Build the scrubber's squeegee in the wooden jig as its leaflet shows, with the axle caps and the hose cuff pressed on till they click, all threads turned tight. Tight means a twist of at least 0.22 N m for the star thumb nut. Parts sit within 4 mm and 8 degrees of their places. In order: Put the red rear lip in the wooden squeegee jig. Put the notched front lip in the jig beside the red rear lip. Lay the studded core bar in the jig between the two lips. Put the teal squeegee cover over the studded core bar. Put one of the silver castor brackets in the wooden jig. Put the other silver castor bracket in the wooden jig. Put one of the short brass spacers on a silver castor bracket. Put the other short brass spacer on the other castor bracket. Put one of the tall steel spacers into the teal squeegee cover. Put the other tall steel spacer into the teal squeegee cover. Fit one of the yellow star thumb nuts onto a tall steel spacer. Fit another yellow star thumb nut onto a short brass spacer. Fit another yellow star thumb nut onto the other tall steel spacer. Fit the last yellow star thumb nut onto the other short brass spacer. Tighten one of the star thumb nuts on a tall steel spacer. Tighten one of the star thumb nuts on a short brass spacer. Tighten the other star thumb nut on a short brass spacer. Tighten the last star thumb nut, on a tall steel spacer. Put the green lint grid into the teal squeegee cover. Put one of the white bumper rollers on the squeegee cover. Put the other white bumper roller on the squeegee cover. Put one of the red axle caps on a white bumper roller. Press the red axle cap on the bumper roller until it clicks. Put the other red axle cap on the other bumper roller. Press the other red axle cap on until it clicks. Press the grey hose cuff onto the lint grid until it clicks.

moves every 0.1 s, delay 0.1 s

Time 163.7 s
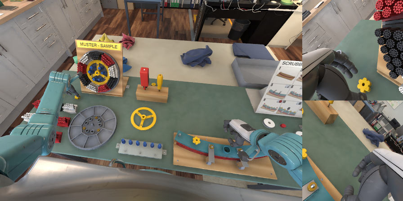C555 R581630294500600500496500600013t517527606i517567608m507544574e615585205 L383651366510599508590495456044t515483624i524424625m506424625e413595279

L500519500
L500513499
hold
L500501500
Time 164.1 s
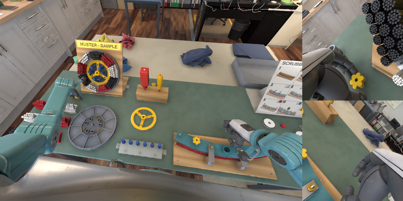C555 R581630294500600500496500600013t517527606i517567608m507544574e615585205 L383658366510599508590495456044t515483624i524424625m506424625e414595280

Lt500499500i500502500m500501500
Lt500493500i500507500m500506500
Lt500488500i500512500m500511500
Lt500489500i500513500m500511500
Lt500490500i500506500m500509500
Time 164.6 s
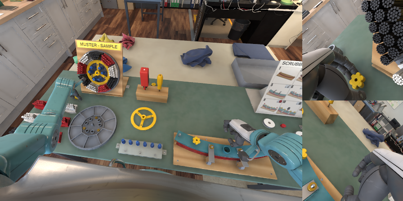C555 R581630294500600500496500600013t517527606i517567608m507544574e615585205 L383658366510599509590495456027t515475624i524433626m506432625e414595280

Lt500503500i499501499
Lt501499499i499504499m500499500
L500500501500501500500t501491497i499509498m500502498
Lt502482495i499511498m500504498
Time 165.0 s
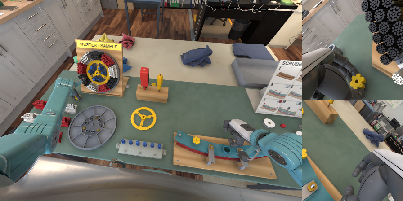C555 R581630294500600500496500600013t517527606i517567608m507544574e615585205 L383658366510599508590495456024t515475624i524435626m506437625e414595280

L500500500t502480495i498511497m500506498
Lt502487497i498509497m500503499
Lt502489497i498510497
hold
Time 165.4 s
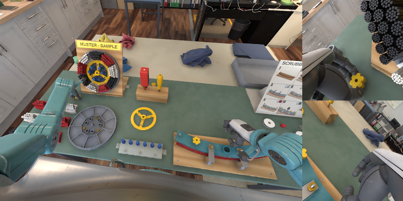C555 R581630294500600500496500600013t517527606i517567608m507544574e615585205 L383658367510599509589495455020t514471624i525435626m506438624e414595280

Lm500502499
hold
hold
R506498499 L500489500
R515497497 L501473500e491500494
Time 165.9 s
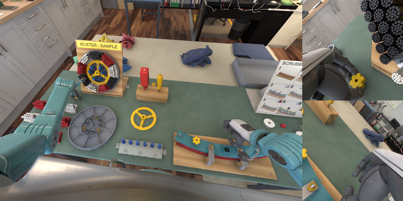C555 R582630294500600500495500600013t517527606i517567608m507544574e616584204 L383656366510599508589495455020t514472624i525435626m506438624e413595280

R525495494 L504459498
R531494493500501500500 L509451496t502487497i498511497
R529494494 L517450493500502500500t503485496i498512496m500503499
R523495495 L524454490500505500500t503483495i497513496m499504499
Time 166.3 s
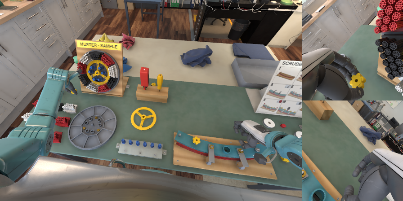C555 R593627292500600500496500600013t517527606i517567608m507544574e621574200 L387637365510599509589495454020t515471624i525435626m506438624e410595276

R514496497 L533462486499512500500
L541471483499520500500
L546482481499524500500t503483495
L549490480499524501500e496506481
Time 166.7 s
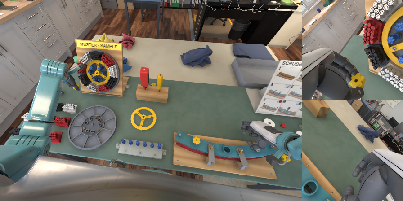C555 R597626291500600500496500600013t517527606i517567608m507544574e622571198 L404624358511599506575496434019t515471624i524435626m505439624e409598269

L551496479499522501500
L551499479499521500500
L552501479499521499500
L551500479500520500500
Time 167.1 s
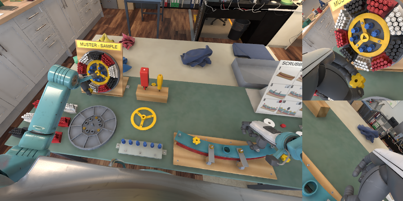C555 R597627291500600500496500600013t517527606i517567608m507544574e622571198 L425623349510599502550496414019t515471624i524435626m505439624e409601262

L551500479500520500500
L552500479500521500500
L551501479500521500500
L551500479500520500500t502485496m501502499e506503499
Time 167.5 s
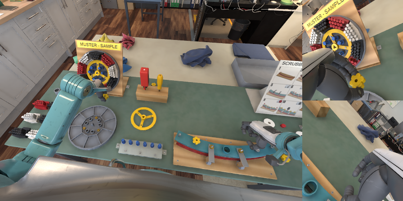C555 R597627291500600500496500600013t517527606i517567608m507544574e622571198 L447623339510600500522497403019t515471624i524435626m505439624e412604259

L551500479500520500500
L551500479500520500500
L551500479500520500500t503483495m500503499
L551500479500520500500t502486496i499512496m500502499
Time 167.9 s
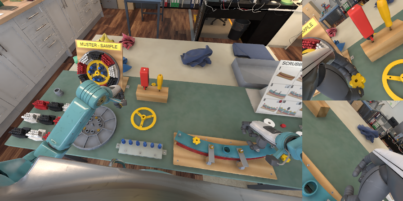C555 R597626291500600500496500600013t517527606i517567608m507544574e622571198 L469623330508600497493498400019t514471624i524435626m506439624e417605260

L551500479500520500500t502487497m500501500
L551499479500520500500
L550500478500521500500t502488497i498510497
L550500478501521500500t503486496i497511497m500502499
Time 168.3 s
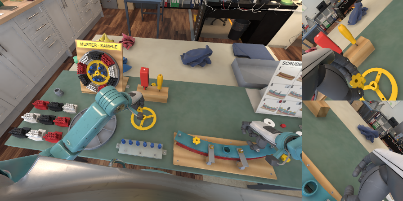C555 R597626291500600500496500600013t517527606i517567608m507544574e622571198 L491623321506600495464498407020t514472624i525436626m506438624e425607263

L551500479501520500500t503485496m500503499
L552499479500520500500t503488497i498511497m500501500e523498515
L551499479500520500500t503486496i498512496m500502499e519494523
L550500479500520499500t503484495i498513496m500503499e522493521
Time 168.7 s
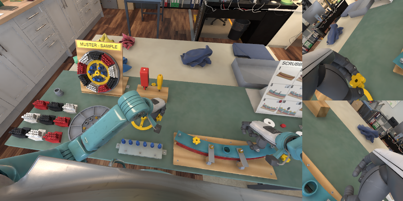C555 R597626291500600500496500600013t517527606i517567608m507544574e622571198 L513623312504600495438498422020t514471624i525435626m506438624e435606270

R500500500 L550500479500520499500t503483495i497514496m500504499
L551500478501520499500
L552500478501520499500
L551500478500521500500e534489513
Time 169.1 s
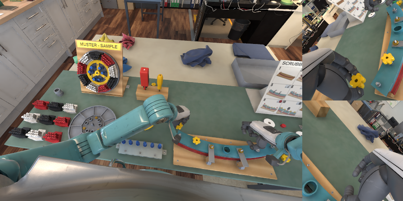C555 R597626291500600500496500600013t517527606i517567608m507544574e622571198 L534623302502600495418499443019t514471624i524435626m506439625e448603275

L551500478500522499500e530481524
L551502479501523499500e528473532
L550507479501523499500e530469531
L548512480500521499500e533468524
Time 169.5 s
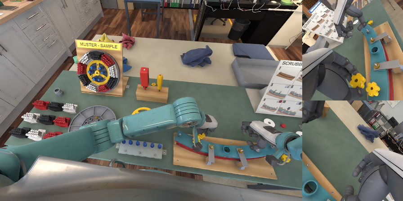C555 R597626291500600500496500600013t517527606i517567608m507544574e622571198 L556625293500600496403499474019t514471624i524435626m506439625e462593286

L538517484500514499500e528473515
L525522490500506499500e519482508
R500500500 L512518495e509491504
hold
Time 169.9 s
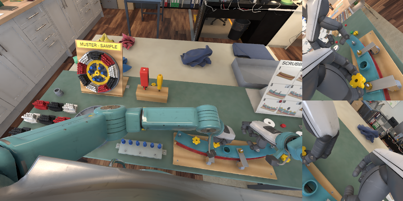C555 R597626291500600500496500600013t517527606i517567608m507544574e622571198 L568633288500600497401499487019t514471624i524435626m506439625e471584290

hold
L500500501499500499500t503489497i498511496m500500499
hold
hold
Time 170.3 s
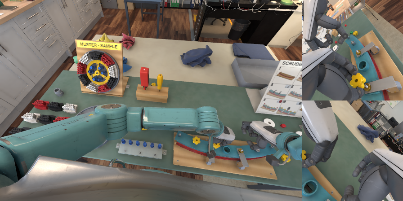C555 R597626291500600500496500600013t517527606i517567608m507544574e622571198 L568633288501600496401500487020t515472624i524435626m506438624e471584290

Li498511497m500501500
hold
hold
R499500500
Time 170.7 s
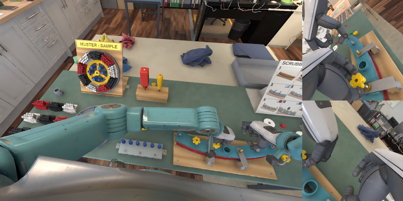C555 R597626291500600500496500600013t517527606i517567608m507544574e622571198 L568633288501600496401501487020t515471624i524435626m506438624e471584290

hold
hold
L500506500496500500500e500497502
L501511501493500500500e501494504
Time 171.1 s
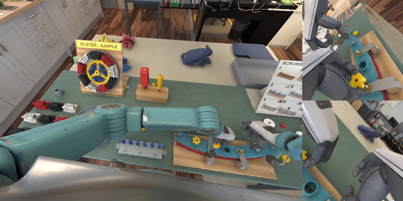C555 R597626291500600500496500600013t517527606i517567608m507544574e622571198 L568634288501600493401500487020t515471624i524435626m506438624e471584291

L501511502e501496503
L500507501498500499500
L500504500
R500500499 L500503501
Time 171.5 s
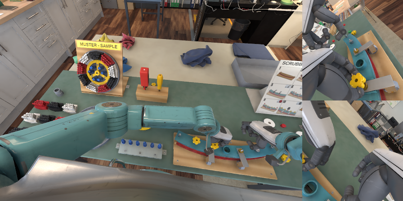C555 R597626291500600500496500600013t517527606i517567608m507544574e622571198 L568637288502599489401500487020t515471624i524435626m506438624e471583291

L500502500
L499501499
L499501499
L500501499
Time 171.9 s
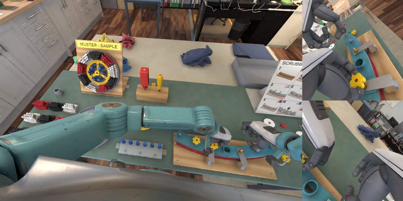C555 R597626291500600500496500600013t517527606i517567608m507544574e622571198 L568638288502599489401500487020t515471624i524435626m506438624e471584291

L501501499
hold
L501501500
L500501501
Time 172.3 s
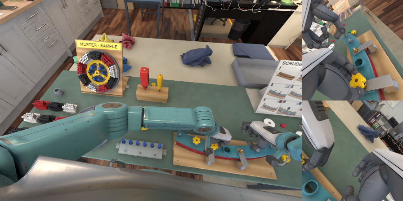C555 R597626291500600500496500600013t517527606i517567608m507544574e622571198 L568638288502599489401500487020t515471624i524435626m506438624e472584291

L500502501
L499503500
hold
L500501500
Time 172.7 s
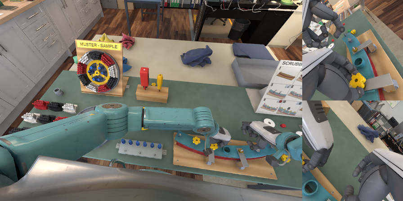C555 R597626291500600500496500600013t517527606i517567608m507544574e622571198 L568639288502599489401500487020t515471624i524435626m506438624e471584291

Lt501489497i498512496
hold
Lt501492498i499509497
Lt500497499i500503499m500501500
Lt500501500i500499500m500499500
Lt500501500i499499500m500498500
Lt500502500i499498500m500497500
Lt500502500i500498500m500497500
Lt500506500i500493500m500492500
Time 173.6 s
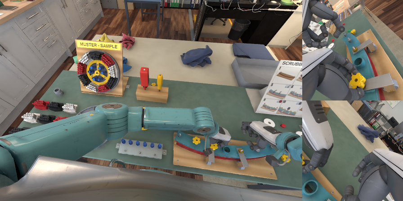C555 R597626291500600500496500600013t517527606i517567608m507544574e622571198 L568639288502599489401500487025t515474624i524432626m506436624e471584290

Lt501506501m500491501
hold
Li499499500
hold
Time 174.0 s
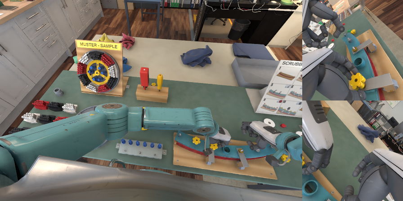C555 R597626291500600500496500600013t517527606i517567608m507544574e622571198 L568639288502599489401500487039t515480625i524426626m506427625e471584290

Li500501500
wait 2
L497486501
L490473503500499501500
L473476509501493501500e472495518
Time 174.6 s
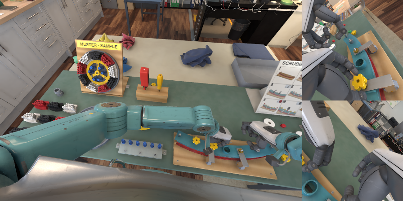C555 R597626291500600500496500600013t517527606i517567608m507544574e622571198 L566633289502599489401500486038t515480625i524427626m506427625e469583293

L456486515503485501500e456501517
L447494518504479501500e449508510
L446497518504477501500
L446499518503477502500
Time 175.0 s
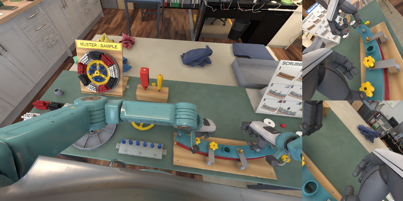C555 R597626291500600500496500600013t517527606i517567608m507544574e622571198 L546629296503600495408501460038t515480625i524427626m506427625e450585297

L446500518503478502500
L446501518503479502500
L446501518503479503500e460503493
L446501518503479503500e462500493
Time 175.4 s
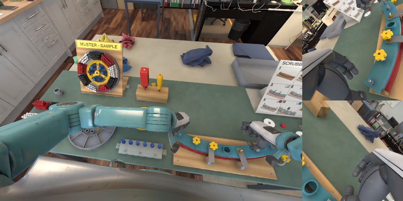C555 R597626291500600500496500600013t517527606i517567608m507544574e622571198 L523629304502600500425501434038t515480625i524427626m506427625e431588294

L447502518503479504500e463499491
L446501518503480504500e465498489
L446501516502480504500e466496489
L445501514502479504500e467495488
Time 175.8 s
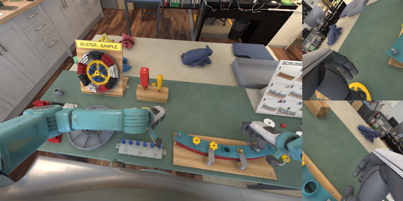C555 R597627291500600500496500600013t517527606i517567608m507544574e622571198 L500629311497600503448501415038t515480625i524427626m506427625e415587290

L445501512502479504500e468494487
L445501509502479504500e469493486
L445500506501478504500
L445500503501478504500
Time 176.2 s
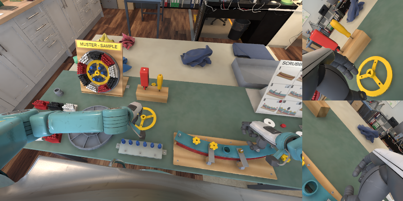C555 R597626291500600500496500600013t517527606i517567608m507544574e622571198 L476629315491600504477501403038t515480625i524427626m506427625e402584284

L444501500501479505500
L444501496501479505500
L445500493500479505500e474484484
L446500491500479504500e474482484
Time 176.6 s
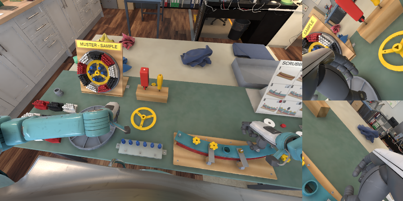C555 R597627291500600500496500600013t517527606i517567608m507544574e622571198 L452629314484599501508502400038t515480625i524427626m506427625e390579276

L446501488499479504500e475481482
L446501485499479504500e476480481
L446500484499480504500
L446500484498480504500
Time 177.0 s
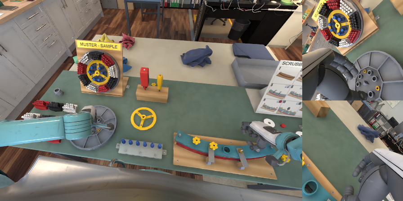C555 R597627291500600500496500600013t517527606i517567608m507544574e622571198 L429630308480598494538502408038t515480625i524427626m506427625e379570268

L447500484498480504500
L447500484498480504500
L446500484498479504500
L446500484498479504500
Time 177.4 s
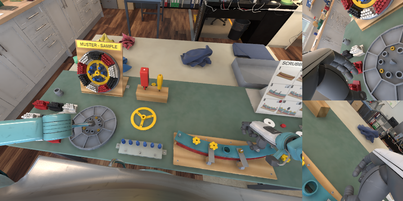C555 R597627291500600500496500600013t517527606i517567608m507544574e622571198 L406630300478596485564502423038t515480625i524427626m506427625e371556260

L446500484497478504500
L446501484496475503500
L448502485496474503500
L456503487498483502500
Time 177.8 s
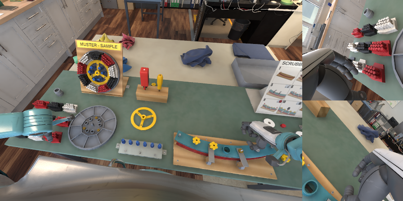C555 R597627291500600500496500600013t517527606i517567608m507544574e622571198 L383630293481594473587503450038t515480625i524427626m506427625e367543256

L466504489499493501500
L481503493
hold
hold
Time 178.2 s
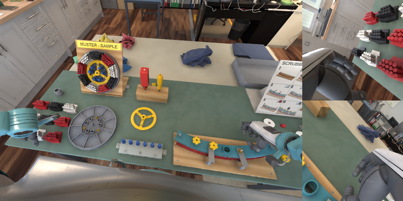C555 R597627291500600500496500600013t517527606i517567608m507544574e622571198 L374631290482594471590503456038t515480625i524427626m506427625e366538254

hold
B501498496
B504490486
B508478472
B512466458
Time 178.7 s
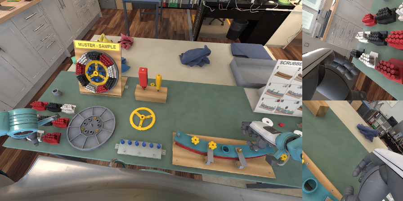C555 R597626291501600500496500600013t517527606i517567608m507544574e624571197 L375632290483594471590503456038t515480625i524427626m506427625e370538257

B515456447
B517449438
B518445431
B518443428
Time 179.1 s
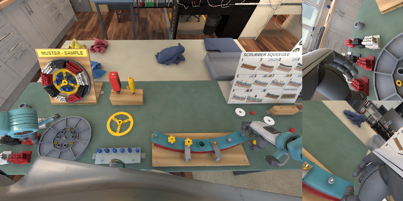C555 R597626291500600500496500600013t517527606i517567608m507544574e624571195 L374631290482594471590503456038t515480625i524427626m506427625e371538259

B518443430
B517446434
B515452440
B513460450
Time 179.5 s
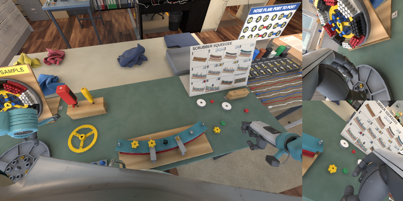C555 R597627291500600500496500600013t517527606i517567608m507544574e623571196 L374631290482594470590503456038t515480625i524427626m506427625e369538258

B510471463
B506482476
B502493490
hold
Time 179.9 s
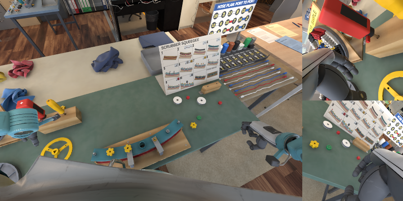C555 R596627291500600500496500600013t517527606i517567608m507544574e621571198 L374631290482594470590503456038t515480625i524427626m506427625e366538254

hold
hold
hold
hold
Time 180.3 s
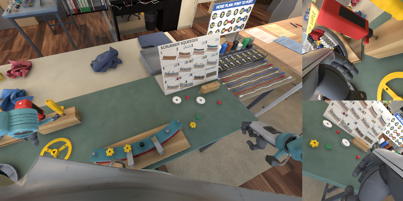C555 R597627291500600500496500600013t517527606i517567608m507544574e622571198 L374631290482594471590503456038t515480625i524427626m506427625e367538254

hold
hold
L511501510t500503500i500497500m500497500
L523501520
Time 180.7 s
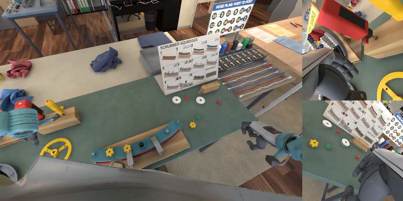C555 R597626291500600500496500600013t517527606i517567608m507544574e622571198 L374631290482594471590503456038t515480625i524427626m506427625e367540255

L532502528
L537503533
L539503535
L539503535
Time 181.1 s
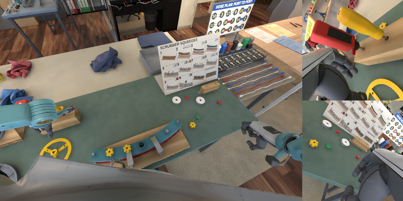C555 R597626291500600500496500600013t517527606i517567608m507544574e622571198 L389632303482594471590503456044t515483625i524424626m506424625e372558263

L538503536
L535503538
L524503543500501500500
L512503548e525512529
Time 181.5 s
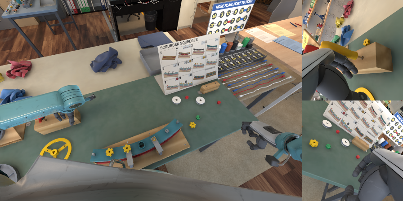C555 R597626291500600500496500600013t517527606i517567608m507544574e622571198 L404633319482594470590503456044t515483625i524424626m506424625e384573275

L497504549e520503526
L486504549501501500500
L475506544
L467508537
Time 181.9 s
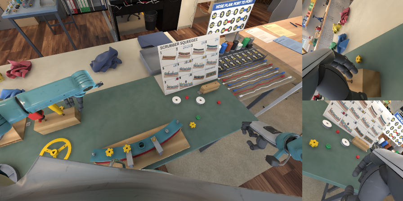C555 R597626291500600500496500600013t517527606i517567608m507544574e622571198 L402635339482594470589503455044t515483625i524424626m506424625e392574285

L459512524
L453515510
L449517498
L450517493
